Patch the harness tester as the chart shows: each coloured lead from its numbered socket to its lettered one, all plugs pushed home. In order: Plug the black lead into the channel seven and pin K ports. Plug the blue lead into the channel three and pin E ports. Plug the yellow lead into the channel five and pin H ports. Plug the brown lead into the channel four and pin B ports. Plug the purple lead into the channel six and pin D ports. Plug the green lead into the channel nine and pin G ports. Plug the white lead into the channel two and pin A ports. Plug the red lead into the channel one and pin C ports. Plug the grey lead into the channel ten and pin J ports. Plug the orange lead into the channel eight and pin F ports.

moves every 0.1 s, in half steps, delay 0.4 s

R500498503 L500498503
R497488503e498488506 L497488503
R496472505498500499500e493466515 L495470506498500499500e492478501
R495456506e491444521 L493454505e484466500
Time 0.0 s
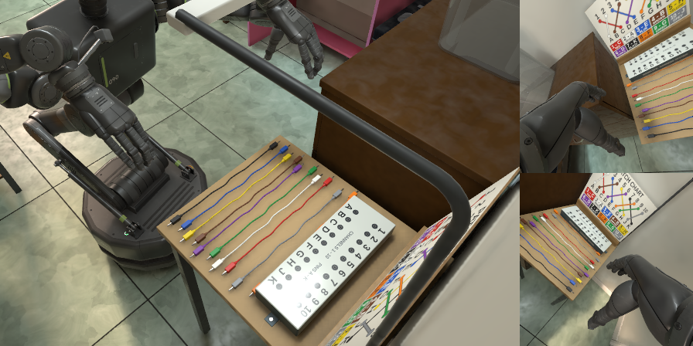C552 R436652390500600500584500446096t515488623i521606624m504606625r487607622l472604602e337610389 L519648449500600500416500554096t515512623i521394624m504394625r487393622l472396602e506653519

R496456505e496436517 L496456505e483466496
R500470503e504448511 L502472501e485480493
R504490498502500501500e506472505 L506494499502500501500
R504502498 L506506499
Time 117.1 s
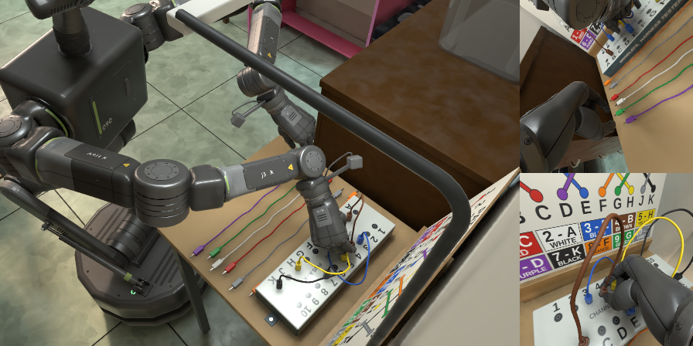C552 R553706362553585497496499400000t504538623i517553625m507545563r490543555l478542550e459648357 L526699429517597520423500564008t515469624i516436626m506456574r490460566l478461560e504636513

hold
R495502503
R495502503500500503500t514524491i504477489
R497500503500500516500t513521493i503480491
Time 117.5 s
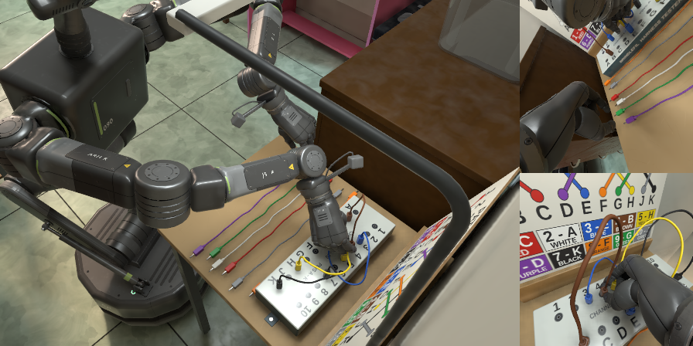C552 R553705362552585498496500400000t504539623i517554625m507545563r490543555l478542550e459648357 L526699429517597520423500564008t515469624i516436626m506456574r490460566l478461560e504636513

R500500503501500527500t513518494i503483492
R499500504502500523500t512517495i502484493
Rt512516496i501486494
Rt511515497i501486495
Rt511515496i502487495
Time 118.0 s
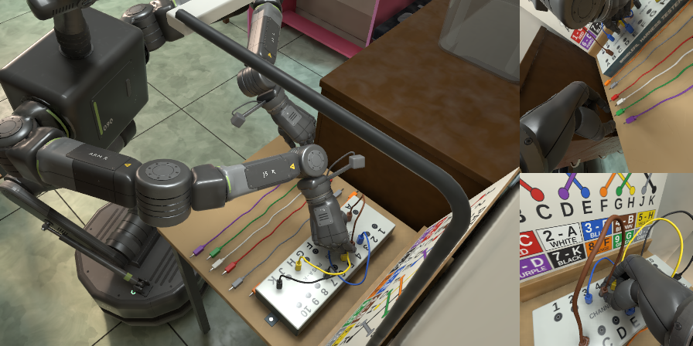C552 R553705362549587498496499400000t504538623i517554625m507545563r490543555l478542550e459648358 L526698429517597520423500564008t515469624i516436626m506456574r490460566l478461560e504636513

hold
Rt510519494i503483493r500500501l500500501
R495506503t511528489i505474488m499500501
R493508502t512531487i506472486
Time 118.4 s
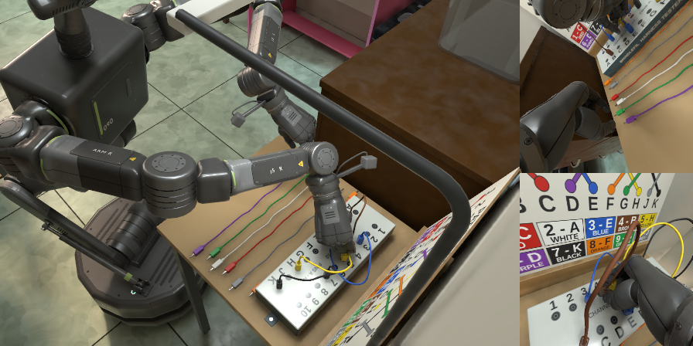C552 R553705362540591498496500400000t505537624i516555625m507545563r490543555l478542550e461648363 L526698429517597520423500564008t515469624i516436626m506456574r490460566l478461560e504636513

R492512504
R493516505m500501500
R497516507
R501518508
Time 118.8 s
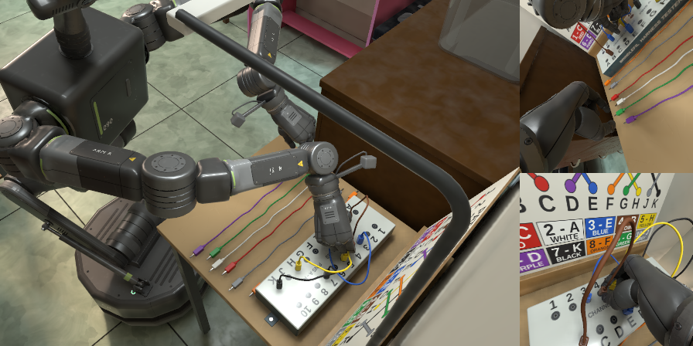C552 R553706362540591498496500400000t506536624i516555625m507545563r490543556l478542551e461648362 L526698429517597520423500564008t515469624i516436626m506456574r490460566l478461560e504636513

R503520505e504526511
R503520503e504528508
R498522499
R494522498
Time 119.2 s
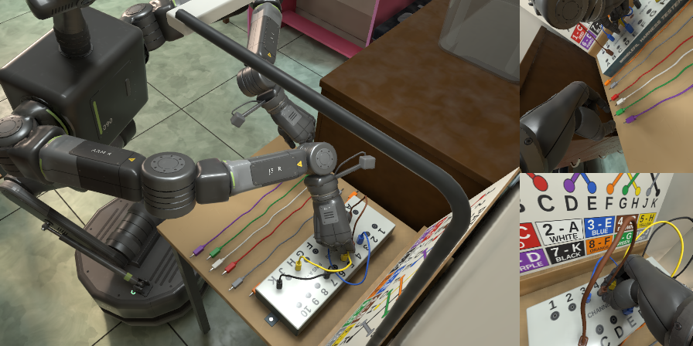C552 R553706362541591498496499400000t506537624i517554626m506545563r490543556l478542551e461649362 L526698429517597520423500564008t515469624i516436626m506456574r490460566l478461560e504636513

R492522501
R493520505
R495516506
R495510506
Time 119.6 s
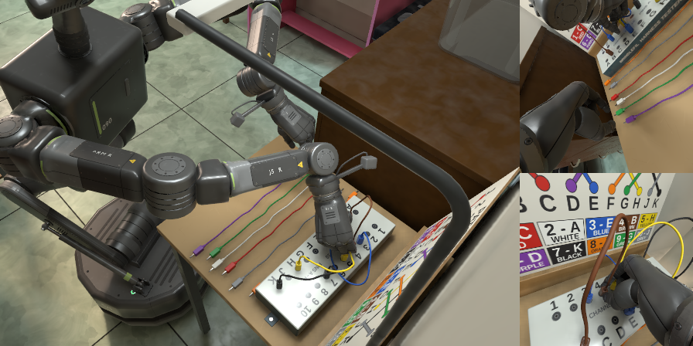C552 R553706362541591498496499400000t504538623i517554625m506545563r490543556l478542551e461651363 L526698429517597520423500564008t515469624i516436626m506456574r490460566l478461560e504636513

R495504506
R495500506
R495498503
hold
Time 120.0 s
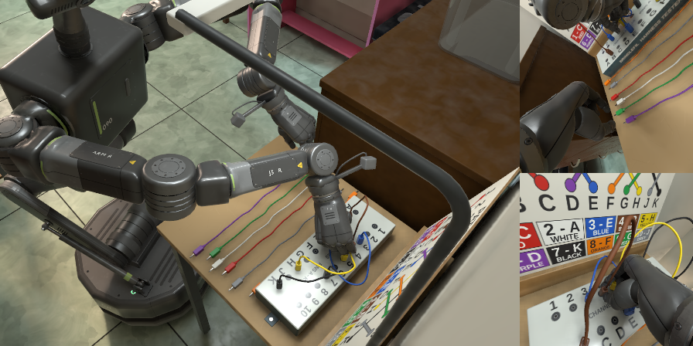C552 R553706362541591498496499400000t505538623i517554625m506545563r490543556l478542551e461651362 L526699429517597520423500564008t515469624i516436626m506456574r490460566l478461560e504636513

hold
hold
R495500503502498501500t513529488i505473486
Rt512519493i503482491m500499503r500499502l501499501
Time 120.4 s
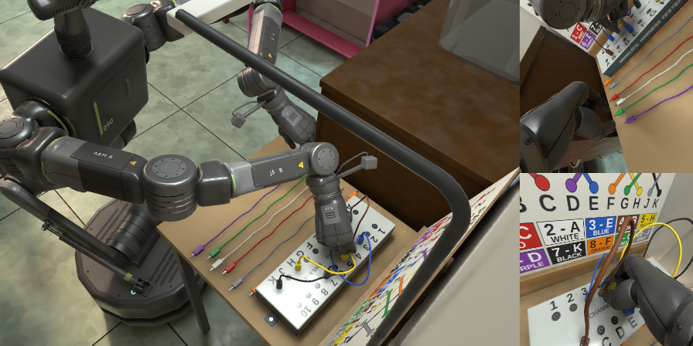C552 R553706362540592498496500400000t504538623i517554625m506545563r490543556l478542551e461651362 L526699429517597520423500564008t515469624i516436626m506456574r490460566l478461560e504636513

Rt511503499i500498498m500500506r500497504l500499503
R495500503500500500500t510493501i498508500m500498508r500498508l500498504
Rt510492501i498508500m500500507r500499505l500499504
Rt507493501i498507500m500501505l500499503
R497496497t502497501i498506500m500500505r500500502l500499504
R498492496m499500505l500499504
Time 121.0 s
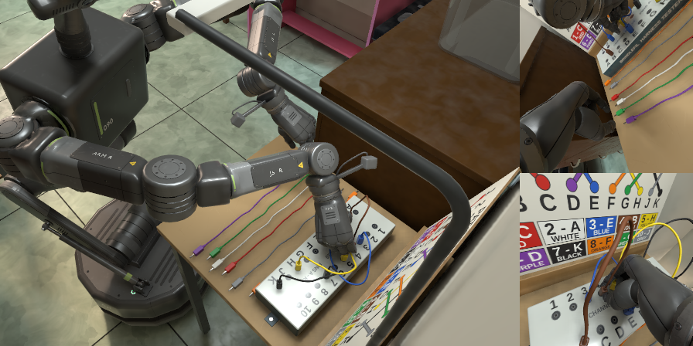C552 R553706362540592499496500400000t506538623i517556626m506544566r490542558l478541553e461651362 L526698429517597520423500564008t515469624i516436626m506456574r490460566l478461560e504636513

Rt498501500r500500502l501500505
Rl501500505
Rm500500501r500500501
hold
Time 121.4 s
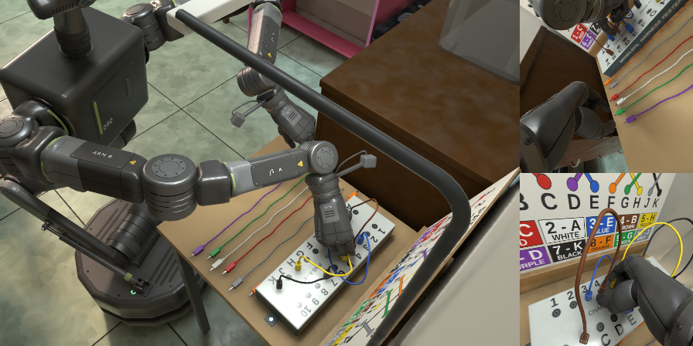C552 R553706363540592498496500400009t516530624i515563625m507544573r490541563l478540556e461651362 L526698429517597520423500564008t515469624i516436626m506456574r490460566l478461560e504636513

Ri499501500
hold
R498492496
R498490496m500500499l500499500
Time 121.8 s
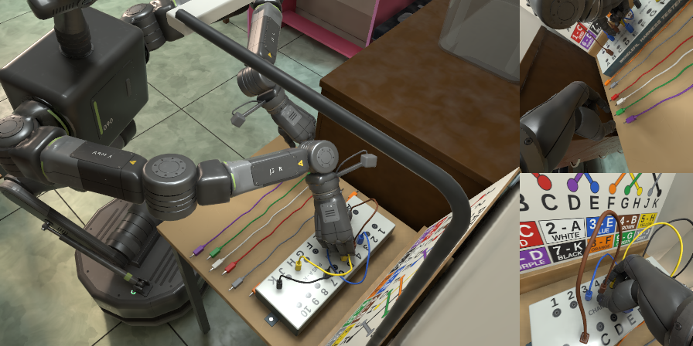C552 R553705363540592499496500400009t515530625i515564625m506543577r490540566l479539563e461650362 L526699429517597520423500564008t515469624i516436626m506456574r490460566l478461560e504636513

hold
Rl500500498
Ri499500501m499501499
Rm499501499l500501498
Rt500502500
R497496497t500506500i501493500l500500499
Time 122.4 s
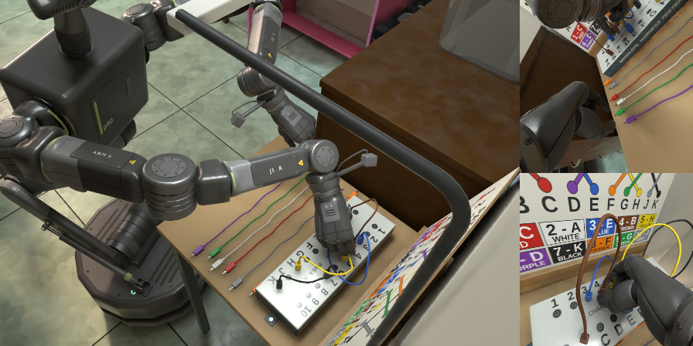C552 R553705363540592499496500400009t515530625i515564625m506543576r490540566l479538563e461650362 L526699429517597520423500564008t515469624i516436626m506456574r490460566l478461560e504636513

Ri501491499
Rt500506500i501491499m501500500
Rt500502499
Rt501508498i502491498m500500499r500500499l500500499
Rt501513496i502486496m500500497r500500497l500500497
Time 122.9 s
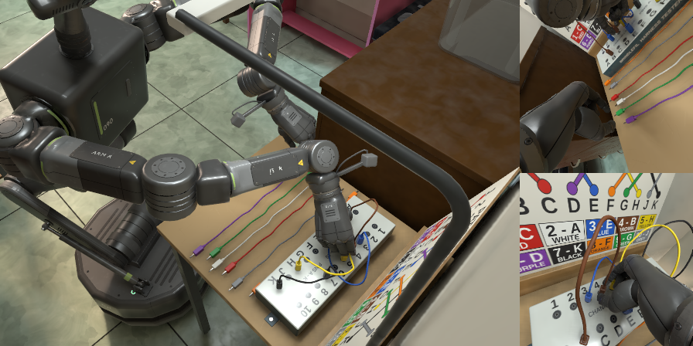C552 R553704363540592498496500400006t515532625i515563626m506544574r490540566l479539560e461650362 L526699429517597520423500564008t515469624i516436626m506456574r490460566l478461560e504636513

Rt502516495i503484494l501500497
Rm500500497r500500497
Ri503484494m500500497r500500497l501501497
Rm500500497
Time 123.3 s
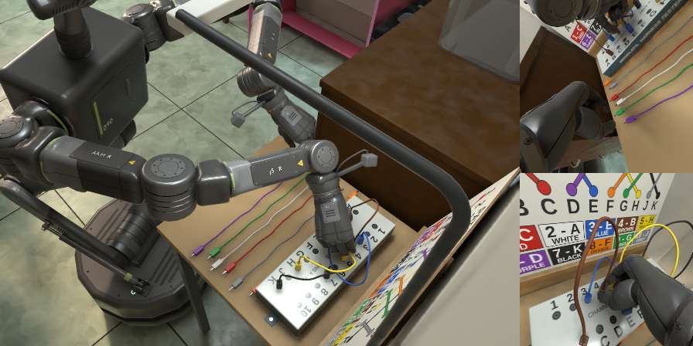C552 R553704363540592498496500400002t515534625i516558626m506544574r490540566l479539560e460650362 L526699429517597520423500564008t515469624i516436626m506456574r490460566l478461560e504636513

Rm500500497r500500497l500500498
Rm500500497r500500497l500500498
hold
Rt502520493i503480492m500500497r500501498l500501498
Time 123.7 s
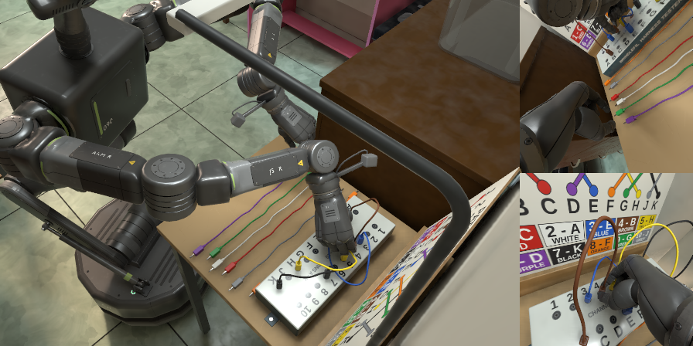C552 R553704363540592498496500400000t515535625i517557626m506544570r490540562l479539556e460650362 L526699429517597520423500564008t515469624i516436626m506456574r490460566l478461560e504636513

R497504500t503529488i504471486m500500497
R496508499t504530487i501470485r499501499l500501499
R494514498t506528488i496473486m500501498r499501499l500501499
R494520498i502470485
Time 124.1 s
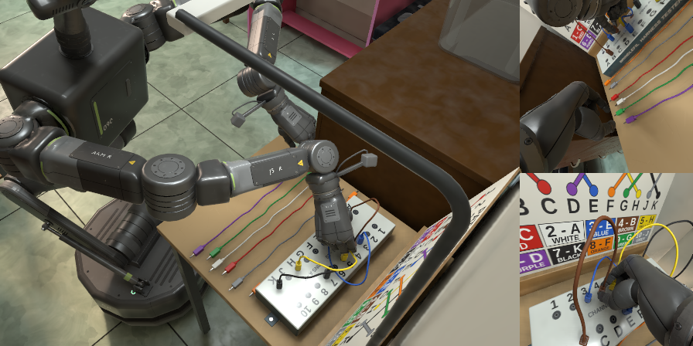C552 R553704363540592498496500400000t515535625i518557626m506544566r491540559l479540553e461650362 L526699429517597520423500564008t515469624i516436626m506456574r490460566l478461560e504636513

R495524496t509528488r500501499l500501499
R498526496
R498528499
R499528502
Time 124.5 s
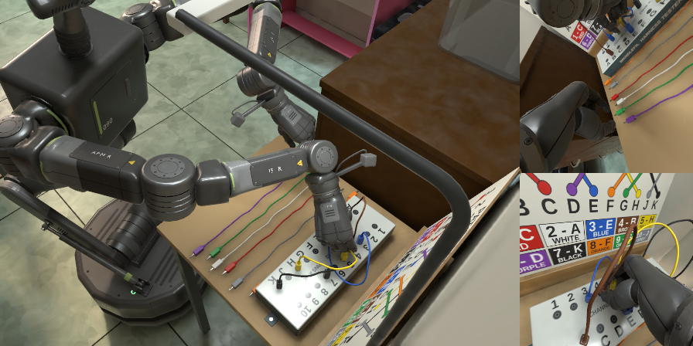C552 R553704363541591498496500400000t509538624i518556626m506545563r490541557l478541552e460650362 L526698429517597520423500564008t515469624i516436626m506456574r490460566l478461560e504636513

R495522503e502520504
R492520504e500522500
R492518501
R493512499
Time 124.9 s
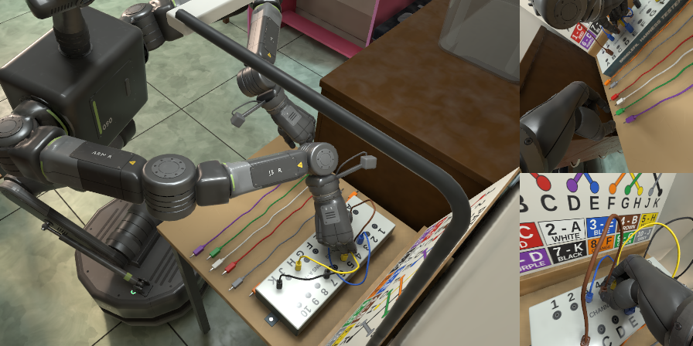C552 R553706363541591498496500400000t510537624i517556626m506545563r490542556l478542551e461651362 L526699429517597520423500564008t515469624i516436626m506456574r490460566l478461560e504636513

R493506499
R493500499
hold
hold
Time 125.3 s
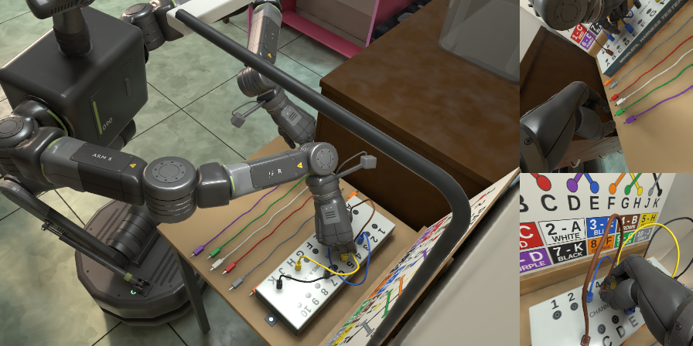C552 R553706363541591498496500400000t510537624i517556626m506545563r490542556l478542551e461653362 L526699429517597520423500564008t515469624i516436626m506456574r490460566l478461560e504636513

hold
hold
Rt508527489i505471486r500501500 L496500499505502497500
R493502499502502501500t506515495i502484493m500498503r500499502l501499503 L496504499512504492500
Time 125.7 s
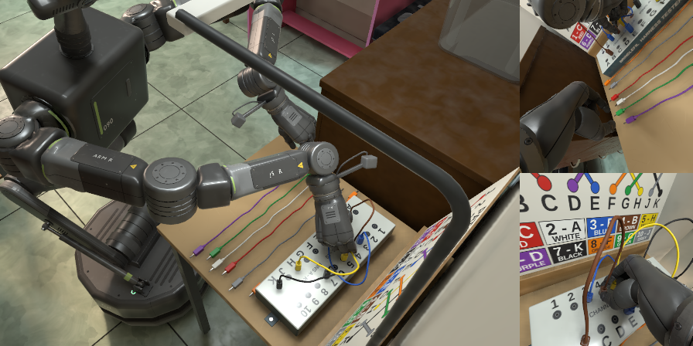C552 R553706363540591498496500400000t510537624i517556626m506545563r490542556l478542551e460652362 L526699429517597520423500564008t515469624i516436626m506456574r490460566l478461560e504636513

Rt505500499i499500498m500499508r500498506l501497505 L495512496520504485500
Rt505493500i499507499m500499507r500497506l501498507 L495516496525504482500
Rt505493500i498507499m500500506r500499507l500499506 L494518495528504479500
R494496501t504493500m500500504r500500504l500500505 L494518495529506477500
R490480502500500500500t501498501i499504500m500500505r500500502 L494520495529506477500
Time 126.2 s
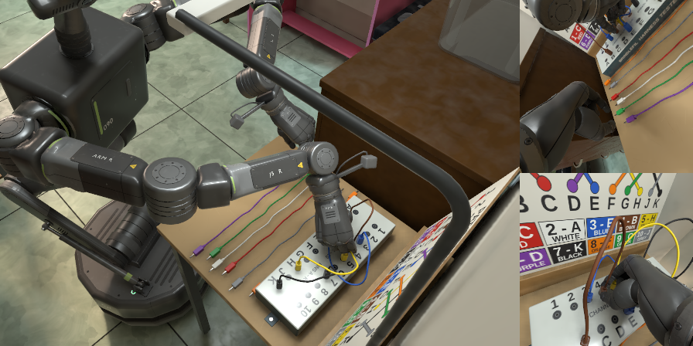C552 R553706363540591498496500400000t510537624i517557626m506544563r490542557l478542551e460652362 L526699429519595523424500565008t515469624i516436626m506456574r490460566l478461560e504635511

R484458507i499504500m500501505r500500501l500500502 L495520496528506479500e503496436
R472428516t499501500i499502500m499501504 L493518497528504479500
R460410524500498500500m499500500l500500499 L493516497529504477500
R448412522499494502500i500498500m500500498e484446466 L491520498530506478500
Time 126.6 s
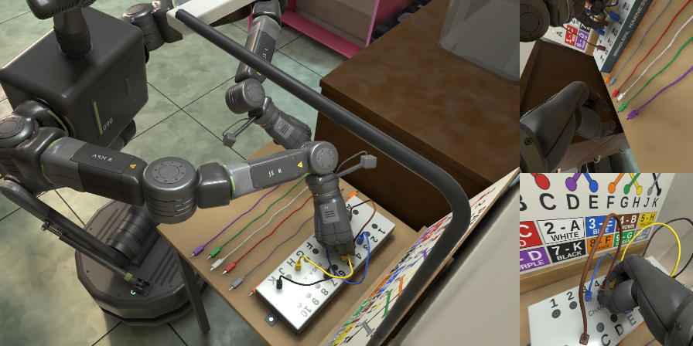C552 R553706363540592499496500400008t516530624i515562625m506543572r490540565l479539559e460652362 L526702429533586539426498567008t515469624i516436626m506456574r490460566l478461560e506635501

R438434516498490506500e477454458 L494520498528506479500
R417468510497484510500i500498500e468472441 L497516497521504484500
R402498503497480516500e457484429 L497510497514502489500
R390512498496476517500e453488428 L497504500508502494500
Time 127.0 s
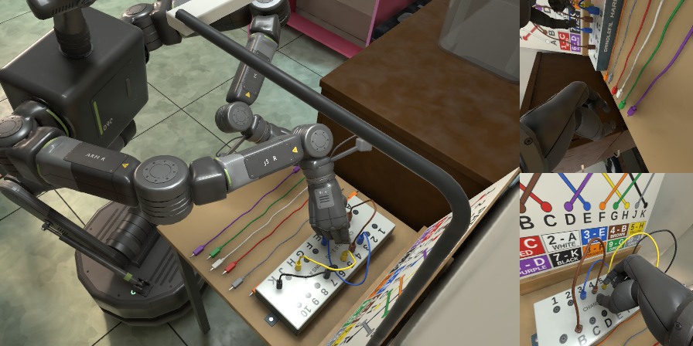C552 R548693366540592499496500400010t515530624i515566625m506544577r490540566l479539561e458645357 L526706429547570553428496569008t515469624i516436626m506456574r490460566l478461560e506634487

R388514499496474517500
R386516500495472519500
R388518499495474519500
R388518499495474519500e449498448
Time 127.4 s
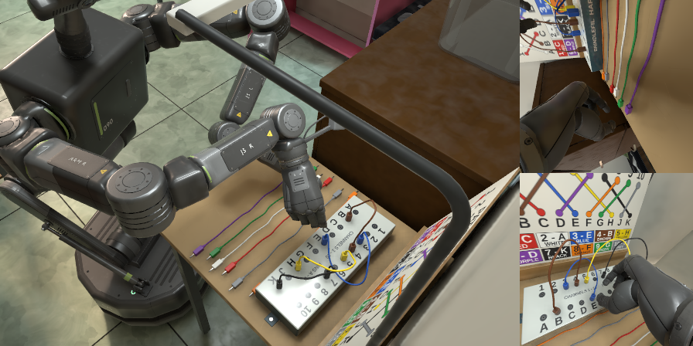C552 R532686369535594500506498400009t515530624i515564625m506544575r490540566l479539560e452638345 L525709429556555562429493570008t515469624i516436626m506456574r490460566l478461560e506637477

R390518498495474519500e449482456
R389516500495472519500e446468461
R388518502496474517500e448476466
R388516502496474517500
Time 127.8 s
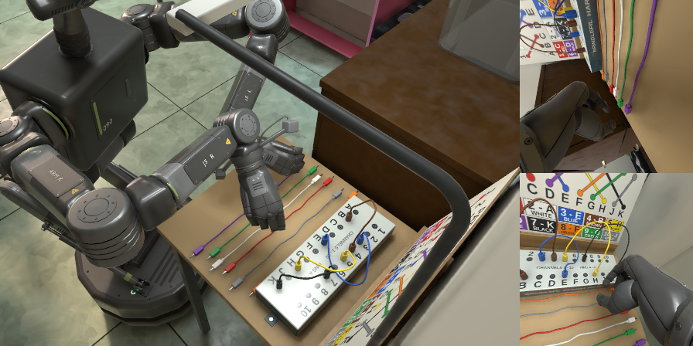C552 R509689369523597502525496403009t515530624i515564625m506544575r490540566l479539560e441637332 L525709429557554562430493571008t515469624i516436626m506456574r490460566l478461560e506637477

R392516500495474519500
R412514501496478517500
R438510501498486512500
R465506502499492507500
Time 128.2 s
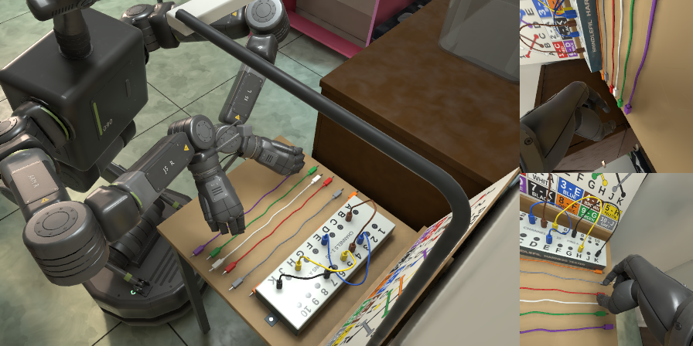C552 R486692368512599502543497410009t515530624i515564625m506544575r490540566l479539560e430633324 L525709429557554562430493571008t515469624i516436626m506456574r490460566l478461560e506637477

hold
hold
hold
hold
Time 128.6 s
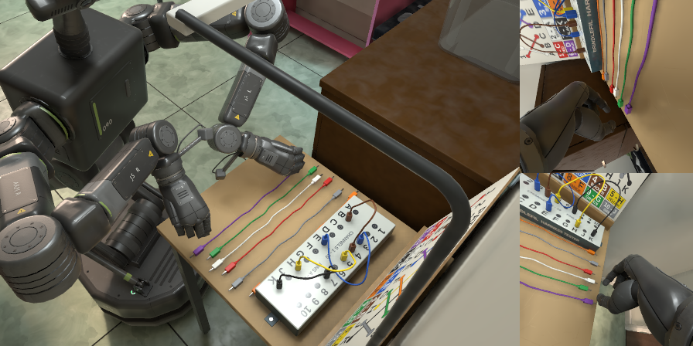C552 R468695368502600500556499417009t515530624i515564625m506544575r490540566l479539560e422633318 L525709428557554562430493571008t515469624i516436626m506456574r490460566l478461560e506637477

hold
R499498504 L499500504
hold
hold
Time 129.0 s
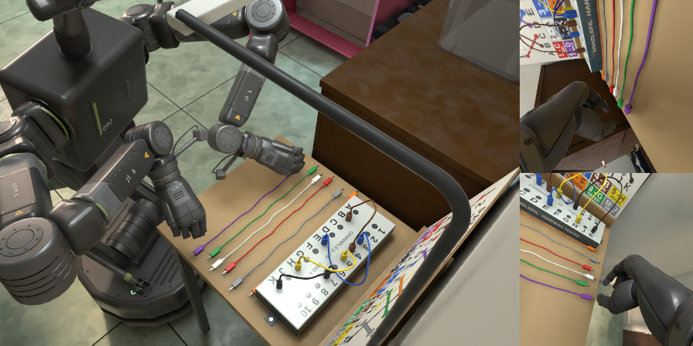C552 R466696368500600500557500418009t515530624i515564625m506544575r490540566l479539560e421634318 L525709428557554562430493571008t515469624i516436626m506456574r490460566l478461560e506637477

R500498503
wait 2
R520492501500502500500
R547486499499504502500
R578480499499504504500e532484524
